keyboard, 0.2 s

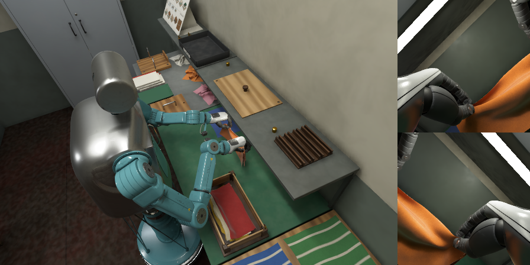R 111 919 708, 38 91 15, 85 -41 33, 0, tips 18 44 123, 21 58 126, 4 54 124. L 46 918 877, 39 91 15, -85 41 -33, 0, tips 20 -45 122, 21 -59 127, 5 -55 126. Base. Camera 1064, -9 73 68, 99 12 0

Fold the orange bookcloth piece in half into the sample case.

R> a23 r4 s6 j1 L> a24 r4 s6 j1
